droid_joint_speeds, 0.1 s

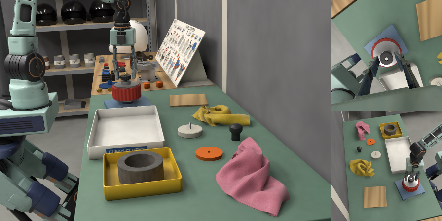R joints -58 7 -40 116 5 59 -64, 389 131 145, -1 -1 -100, 98 -20 -1, 55. Torso joints 231. Base. Camera 378 -1388 480, 11 94 -31, 99 -12 -4

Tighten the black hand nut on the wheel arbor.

[0.15, 0.00, 0.18, -0.02, -0.04, 0.00, -2.07, 0.60, 0.000, 0.000, 0.000, 0.00]
